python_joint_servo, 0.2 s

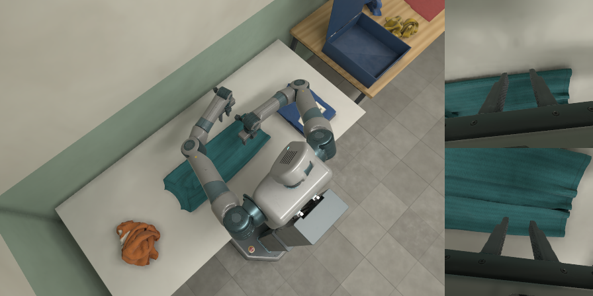R joints 56 40 -78 135 64 -100 89, 401 -155 912, 0 -1 -100, 1 -100 1, 43. L joints 70 -7 -82 67 67 -91 73, 604 -155 912, 0 0 -100, 0 -100 0, 45. Torso joints 805. Base. Camera 44 356 2425, 26 -23 -94, -67 -74 -1
right.servo_j([0.971, 0.700, -1.362, 2.350, 1.109, -1.750, 1.555])
right.gripper.move(0.043)
left.servo_j([1.218, -0.126, -1.434, 1.171, 1.167, -1.593, 1.266])
left.gripper.move(0.045)
torso.move(0.805)
base.move(0.000, 0.000, 0.000)

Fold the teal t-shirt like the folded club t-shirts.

right.servo_j([0.970, 0.704, -1.361, 2.353, 1.107, -1.748, 1.554])
left.servo_j([1.218, -0.129, -1.435, 1.171, 1.166, -1.594, 1.268])
base.move(-0.016, -0.042, 0.000)
